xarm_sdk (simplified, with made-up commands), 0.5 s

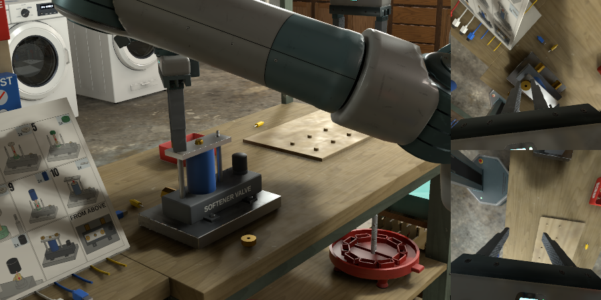R 504 -286 240, 0 0 -100, 100 -1 0, 90. L 582 206 179, 0 0 -100, 79 -61 0, 25. Base. Camera -237 949 538, 65 -69 -32, -74 -68 -4
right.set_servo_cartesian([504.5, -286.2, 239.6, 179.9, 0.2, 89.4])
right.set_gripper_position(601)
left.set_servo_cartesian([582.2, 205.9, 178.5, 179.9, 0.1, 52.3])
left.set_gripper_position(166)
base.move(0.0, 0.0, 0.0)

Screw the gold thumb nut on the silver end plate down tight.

right.set_servo_cartesian([504.4, -286.1, 239.6, 180.0, 0.1, 89.4])
left.set_servo_cartesian([582.5, 206.1, 177.7, 179.9, 0.2, 17.0])
left.set_gripper_position(0)
base.move(0.1, 0.1, 0.0)
